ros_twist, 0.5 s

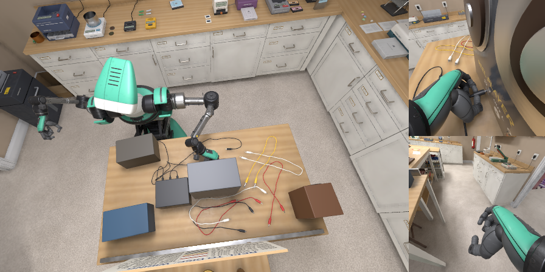R 252 -459 140, 29 39 -87, 82 -57 2, 17, tips 17 25 106, 17 69 107, 6 44 74, -10 40 66, -22 39 60. L 541 471 29, 51 0 -86, 1 -100 1, 1, tips 17 -35 106, 18 -57 108, 7 -45 62, -10 -43 56, -22 -41 51. Base. Camera 835 443 1110, -43 0 -90, 11 99 -5

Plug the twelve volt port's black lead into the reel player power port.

right_twist: {linear: {x: 0.000, y: 0.000, z: 0.000}, angular: {x: 0.00, y: 0.00, z: 0.00}}
right_gripper: {position: 0.017}
right_thumb: {thumb_x: 0.000, thumb_y: 0.000, thumb_z: 0.000}
right_index: {index_x: 0.000, index_y: 0.000, index_z: 0.000}
right_middle: {middle_x: 0.000, middle_y: 0.000, middle_z: 0.000}
right_ring: {ring_x: 0.000, ring_y: 0.000, ring_z: 0.000}
right_little: {little_x: 0.000, little_y: 0.000, little_z: 0.000}
left_twist: {linear: {x: 0.000, y: 0.001, z: -0.001}, angular: {x: 0.00, y: 0.00, z: 0.00}}
left_gripper: {position: 0.000}
left_thumb: {thumb_x: 0.000, thumb_y: 0.000, thumb_z: 0.000}
left_index: {index_x: 0.000, index_y: 0.000, index_z: 0.000}
left_middle: {middle_x: 0.000, middle_y: 0.000, middle_z: 0.000}
left_ring: {ring_x: 0.000, ring_y: 0.000, ring_z: 0.000}
left_little: {little_x: 0.000, little_y: 0.000, little_z: 0.000}
cmd_vel: {linear: {x: 0.000, y: 0.000}, angular: {z: 0.000}}
